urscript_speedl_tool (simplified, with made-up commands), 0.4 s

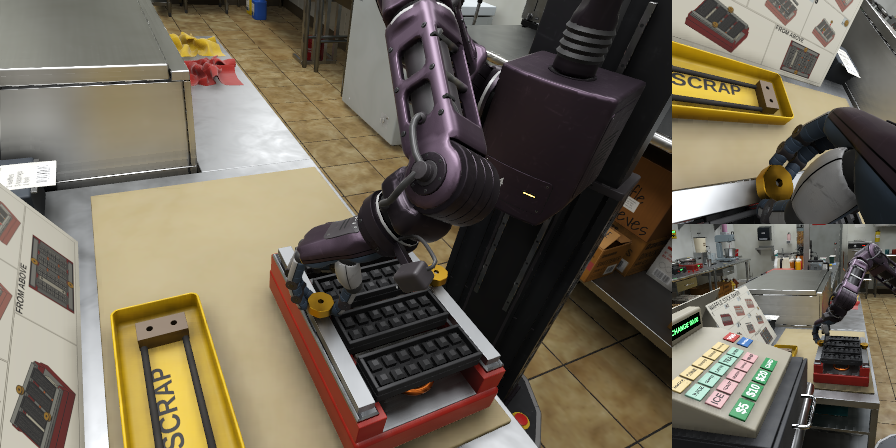R 24 369 350, 0 100 0, -95 0 32, 23, tips 12 20 104, 20 57 105, 5 56 105, -9 35 47, -18 35 43. Base. Camera 484, 7 60 80, 99 -11 0

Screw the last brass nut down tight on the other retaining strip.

speedl(in_tool([0.000, -0.001, -0.001, 0.01, -0.01, 0.02]), a=5)
rq_move(128)
set_thumb([0.000, -0.018, 0.000])
set_index([-0.003, 0.020, 0.000])
set_middle([0.000, 0.026, 0.001])
set_ring([0.000, -0.003, 0.008])
set_little([-0.001, -0.002, 0.004])
set_base([0.000, 0.000, 0.000])
